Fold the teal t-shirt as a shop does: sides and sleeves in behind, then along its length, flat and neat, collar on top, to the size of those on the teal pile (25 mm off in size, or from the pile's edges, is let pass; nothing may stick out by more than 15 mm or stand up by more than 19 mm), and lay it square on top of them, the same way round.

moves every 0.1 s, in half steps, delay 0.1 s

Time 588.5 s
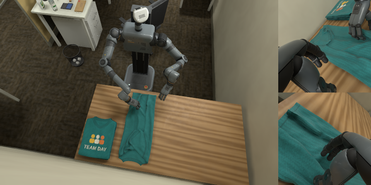C566 R486881386497600501595503469047t517515624i526578625m506578625r485578621e418821465 L550843396495599491553511584052t517487624i527420625m506419624r484419621e602842490

R499520504499504497500e494506506
R499518502499504497500e495502502
R502510501e499502502
hold
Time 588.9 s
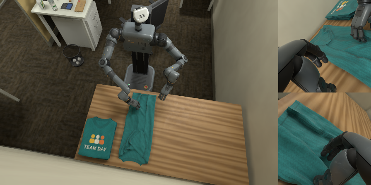C566 R486885387500600500594500466047t517515624i526578625m506578624r485578621e416823466 L550843396495599491553511584052t517487624i527420625m506419624r484419621e602841490

R500500500
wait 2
Rt500504500i500497500m500497500r500497500
Rt500506500i499495500m500495500r500495500
R498500499i499494500m500495500r500495500
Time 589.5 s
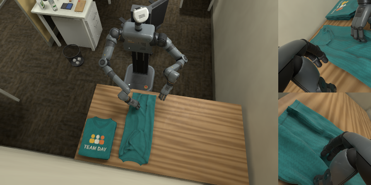C566 R486885387500600500594500466044t517517624i526577625m506577624r485577621e416823467 L550843396495599491553511584052t517487624i527420625m506419624r484419621e602841490

Rt500505500i499494500m500495500r500495500
Rt500504500i499494500m500495500r500495500
Rt500504500i499494500m500495500r500495500
Rt500504500i499494500m500495500r500495500
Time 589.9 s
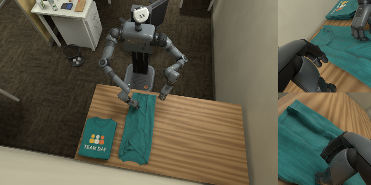C566 R486885387500600500594500466031t517523624i525569625m506570625r485570621e416823467 L550843396495599491553511584052t517487624i527420625m506419624r484419621e602841490

Rt500505500i499494500m500495500r500495500
Rt500505500i499494500m500495500r500495500
Rt500505500i499493500m500495500r500495500
Rt500505500i499493500m500495500r500495500
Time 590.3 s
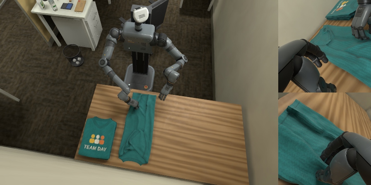C566 R486885387500600500594500466018t517528624i525561625m506564625r486564621e416823467 L550843396495599491553511584052t517487624i527420625m506419624r484419621e602841490

Rt500505500i499493499m500495500r500495500
Rt500505500i499493499m500495500r500495500
Rt500506500i499494500m500495500r500495500
Rt500506500i500495500m500495500r500494500
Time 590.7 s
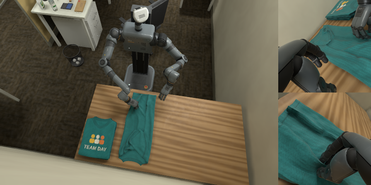C566 R486885387500600500594500466006t517533624i524553625m506558625r486558621e416823467 L550843396495599491553511584052t517487624i527420625m506419624r484419621e602841490

Rt500507500i500495499m500495500r501494500
Rt500508499m500494499r501494500
Rt500504499i500497499m500494500r500494500
Rt501508498i500496499m500498499
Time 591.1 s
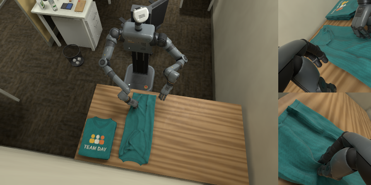C566 R486885387500600500594500466001t516535625i524552625m506553625r487550621e416823467 L550843396495599491553511584052t517487624i527420625m506419624r484419621e602841490

Rt502520494i499489496m500496497
Rt504533487i499483493m500493495
Rt506540481i498477489m500489494
hold
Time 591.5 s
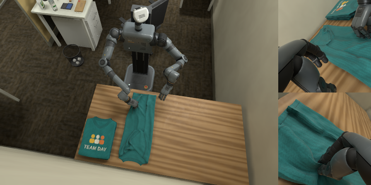C566 R486885387500600500594500466000t515537625i524552625m506552625r487547621e416823467 L550843396495599491553511584052t517487624i527420625m506419624r484419621e602841490

R499500502
hold
hold
R498502499
hold
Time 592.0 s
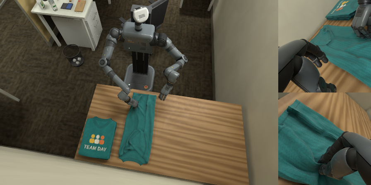C566 R486885387500600500594500466000t515538625i524551625m506553625r487547621e416823467 L550843396495599491553511584052t517487624i527420625m506419624r484419621e602841490

hold
R497500501
hold
hold
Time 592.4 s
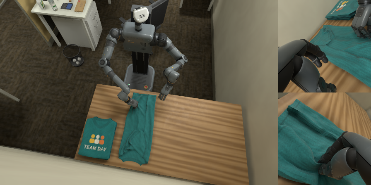C566 R485885387500600500594500466000t515538625i524551625m506553625r487547621e416823467 L550843396495599491553511584052t517487624i527420625m506419624r484419621e602841490

hold
hold
R498502499
hold
R497500501
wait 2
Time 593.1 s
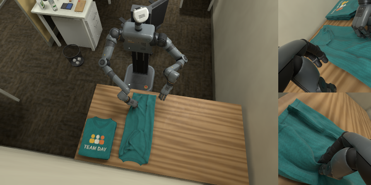C566 R485885387500600500594500466000t515538625i524551625m506553625r487547621e416824467 L550843396495599491553511584052t517487624i527420625m506419624r484419621e602841490

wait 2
R500496500
R500492500499500497500
R502484501
R502480501499500497500
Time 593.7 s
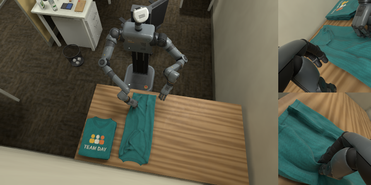C566 R485885387501600500594499466000t515538625i524551625m506553625r487547621e415823467 L550843396495599491553511584052t517487624i527420625m506419624r484419621e602841490

R504476501499500496500
R506476500498500495500
R506476500498500495500
R508478501498500495500
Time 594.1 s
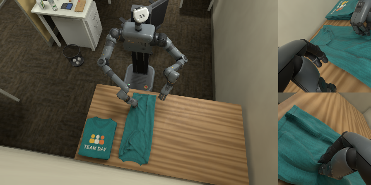C566 R486880387503600499594496466000t515538624i524551625m506553625r487547621e413823467 L550843396495599491553511584052t517487624i527420625m506419624r484419621e602841490

R511478500499500496500
R511480500499500496500
R509484499499500496500
R506492500499500496500
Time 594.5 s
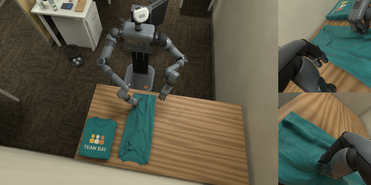C566 R488875387507600498594493466000t515538624i524551625m506553625r487547621e413822467 L550843396495599491553511584052t517487624i527420625m506419624r484419621e602841490

R504496501499500497500
hold
hold
hold
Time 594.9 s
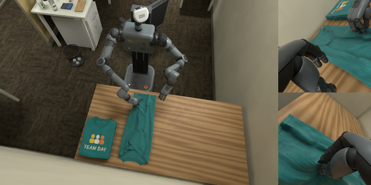C566 R489874387509600497594491466000t515538624i524551625m506553625r487547621e412822468 L550843396495599491553511584052t517487624i527420625m506419624r484419621e602841490

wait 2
R503500499
R507500498499500497500
R511500498
R515502499498500495500
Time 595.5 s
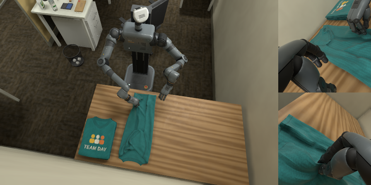C566 R490874386510599496594490466000t515538624i524551625m506553625r487547621e413822467 L550843396495599491553511584052t517487624i527420625m506419624r484419621e602841490

R520504498498500493500
R524508498498500493500
R522510497496500492500
R518514498
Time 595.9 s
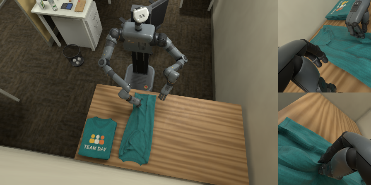C566 R495876386514599495593485467000t515538624i524551625m506553625r487547621e415824467 L550843396495599491553511584052t517487624i527420625m506419624r484419621e602841490

R513516500
R509518503
R506522502
R504526501
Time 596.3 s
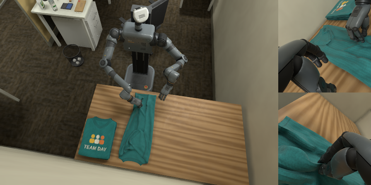C566 R497879386516599494593483467000t515538624i524551625m506553625r487547621e417826467 L550843396495599491553511584052t517487624i527420625m506419624r484419621e602841490

R499522502
R495518502501500503500
R489514502502500507500
R486512504503500510500
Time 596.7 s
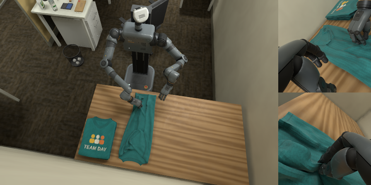C566 R497884386514599495593485467000t515538624i524551625m506553625r487547621e419828468 L550843396495599491553511584052t517487624i527420625m506419624r484419621e602841490

R484508503503500510500
R484506503503500510500
R489504502
R493502502503500503500e497490497
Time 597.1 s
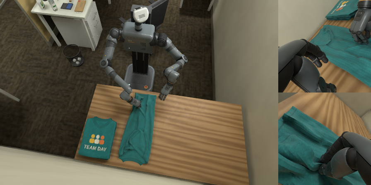C566 R494885387508600497594492466000t515538624i524551625m506553625r487547621e418827467 L550843396495599491553511584052t517487624i527420625m506419624r484419621e602841490

hold
hold
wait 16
R497502501m500489494
R495502502t505527488i499486494m500496497r499506501
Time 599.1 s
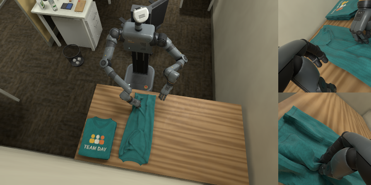C566 R493886387507600498594493466000t515538624i524551625m506553625r487547621e418826467 L550843396495599491553511584052t517487624i527420625m506419624r484419621e602842490

R493502502t503501497i501508500m500511499r499517502
R493502502t502478500i502526500m500524501r497531500
R494502500499502502500t502471500i502526500m500527500r498525500
R494500500t501474500i502519499r499513498
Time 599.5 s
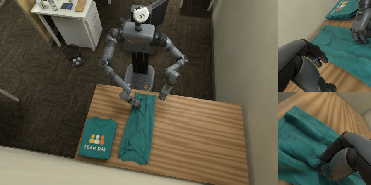C566 R492886388507600498594493466011t517535623i525561626m506564625r486565623e417826467 L550843396495599491553511584052t517487624i527420625m506419624r484419621e602842490

R495498502t500489499i501510499m500508499r499507499
R495500502
R495500502i500502500
R495500502
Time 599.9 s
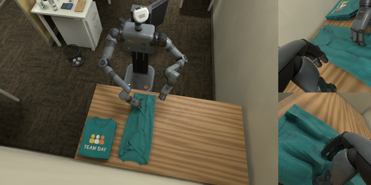C566 R491886388506600498594494465055t517511623i527582625m506582625r484581621e416826468 L550843396495599491553511584052t517487624i527420625m506419624r484419621e602842490

R496500501
R494502500
R493502502
R495500502
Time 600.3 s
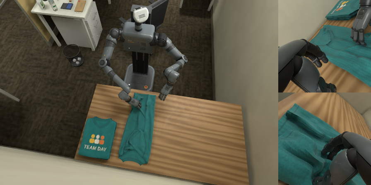C566 R489886388506600498594494466055t517511623i527582625m506582625r484582621e415826468 L550843396495599491553511584052t517487624i527420625m506419624r484419621e602842490

R495498502
R495500502
R494500500
R496500501
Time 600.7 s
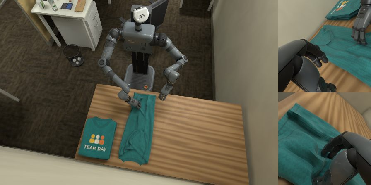C566 R488886388506600498594494465055t517511623i527582625m506582625r484582621e414826469 L550843396495599491553511584052t517487624i527420625m506419624r484419621e602842490

R496500501
R495500502
hold
hold
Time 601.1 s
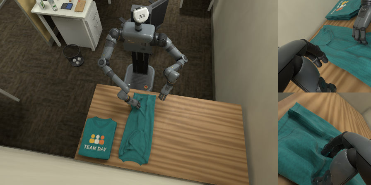C566 R487886388506600498594494466055t517511623i527582625m506582625r484582621e413826469 L550843396495599491553511584052t517487624i527420625m506419624r484419621e602842490

hold
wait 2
R500494500t500504500i500497500m500497500r500497500
R500486500t500507500m500498500r500495500
R497472501498502499500t501518498i499491499m500495499
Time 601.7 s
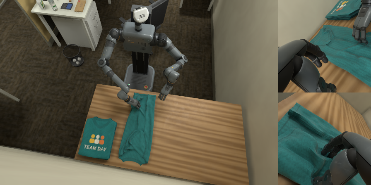C566 R487886389506600498594494465051t517513623i527580625m506581625r484580621e413826469 L550843396495599491553511584052t517487624i527420625m506419624r484419621e602842490

R497462503498504499500t502526495i499486498m500492499r500496499
R499458504501506498500t500496501i500501500m500499500r500501500
R501468504503506499500r500502500
R501486503
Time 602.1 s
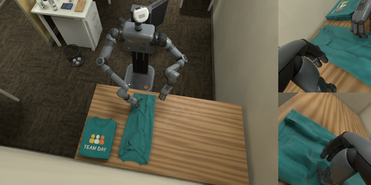C566 R487878389507600497592492462033t518526623i526574624m506576624r485577621e410824470 L550843396495599491553511584052t517487624i527420625m506419624r484419621e602842490

hold
R500500500t500501500i500499500m500499500r500499500
R501500503500502500500t500504499i500499500m500500501r500497500
R503498503500506500500t500509499i500496500m500499500
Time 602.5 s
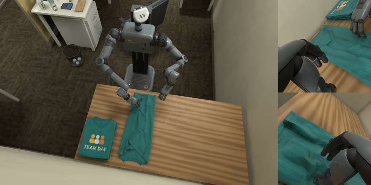C566 R487877389507600498592493461045t517517624i526578625m506578624r485578621e409823470 L550843396495599491553511584052t517487624i527420625m506419624r484419621e602842490

R504500506498512499500t500501500i500497500m500497500
R507500509498520499500t500504500i500497500
R510500514499526497500t500497500i500499500
R515498518499532497500
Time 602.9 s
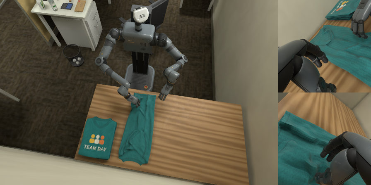C566 R488877391507600496587492451036t517522623i526574625m506575625r485576621e407824471 L550843396495599491553511584052t517487624i527420625m506419624r484419621e602842490

R516500521499534497500i500501500
R519498519499534497500
R517500519498536499500
R517500517496534499500
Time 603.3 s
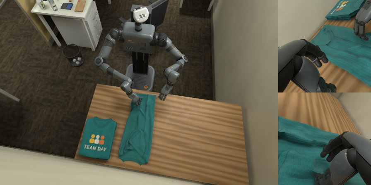C566 R492876395508599493572490431039t517519623i526575625m506575624r485576621e404828475 L550843396495599491553511584052t517487624i527420625m506419624r484419621e602842490

R516500516496532499500
R515500518498532499500
R515500518498532499500
R514500515498530499500
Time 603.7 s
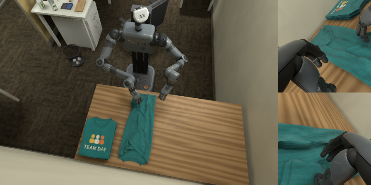C566 R495876399507599490552488416040t517519623i526575625m506575624r485576621e407836478 L550843396495599491553511584052t517487624i527420625m506419624r484419621e602842490

R514498514496528499500
R512500513496528499500
R512500515498528499500
R512500515498526499500
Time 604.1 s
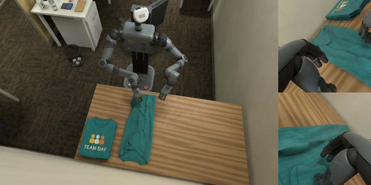C566 R498876401505599486533485407040t517519623i526575625m506575624r485576621e411842480 L550843396495599491553511584052t517487624i527420625m506419624r484419621e602842490

R512500513497524501500
R511502512499524502500
R511500512500522500500
R509500510498522499500
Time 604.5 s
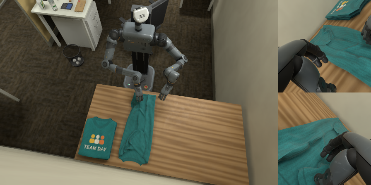C566 R500876404503599484514484402040t517519623i526575625m506575624r485576621e417846481 L550843396495599491553511584052t517487624i527420625m506419624r484419621e602842490

R507500509497522501500
R509500510499520502500e523504495
R507500509500518500500e521502495
R506500506500518500500
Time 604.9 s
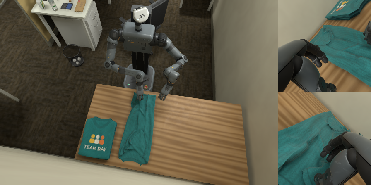C566 R502876406500599483499483401040t517519623i526575625m506575624r485576621e422848481 L550843396495599491553511584052t517487624i527420625m506419624r484419621e602842490

R506500506499518502500
R506500508499516502500
R504500506500516500500
R504504506500514500500
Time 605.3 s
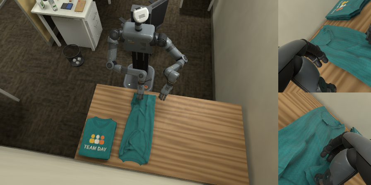C566 R503876408497599483486483402040t517519623i526575625m506575624r485576621e427849480 L550843396495599491553511584052t517487624i527420625m506419624r484419621e602842490

R504508506500512500500
R503518503500512500500
R503526503500512500500
R501530503500512500500
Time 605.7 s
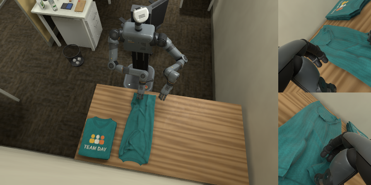C566 R504879408496599483476483404040t517519623i526575625m506575624r485576621e431850481 L550843396495599491553511584052t517487624i527420625m506419624r484419621e602842490

R501528503500508500500
R501524503500506500500
R499516502
R499510502500502500500
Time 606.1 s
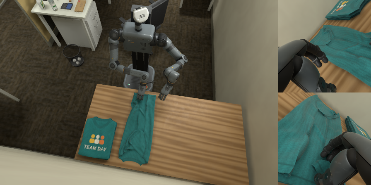C566 R504884409495599484471483406040t517519623i526575625m506575624r485576621e434852482 L550843396495599491553511584052t517487624i527420625m506419624r484419621e602842490

R500506500500502500500
R500502500
hold
hold
R500502500504500499500i500499500m500499500r500498500
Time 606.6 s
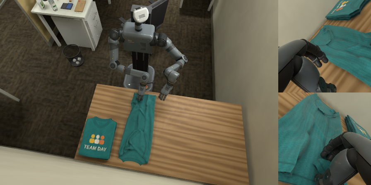C566 R504885409495599484470483406040t517519623i526575625m506575624r485576621e434852483 L550843396495599491553511584052t517487624i527420625m506419624r484419621e602842490

R503506499507500498500t500504500i500495500m500495500r500495500
R503506499510500497500r500495500
R501506498510500497500i500495500m500495500r500494500
R501504498507500498500t500503500i500495500m500495500r501494500
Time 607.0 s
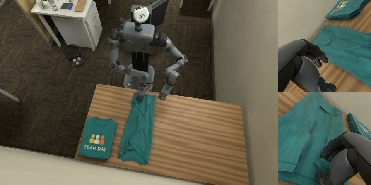C566 R505886409496599488469488406033t517522623i526571625m506571625r485571621e435852483 L550843396495599491553511584052t517487624i527420625m506419624r484419621e602842490

R500502500505500498500t500503500i500495500m500495500r501494500
Rt500503500i500495500m500495500r501494500
R498502499503500499500t500503500i500495500m500495500r501494500e498496495
R500502500504500499500t500504500i499495500m500495500r501494500
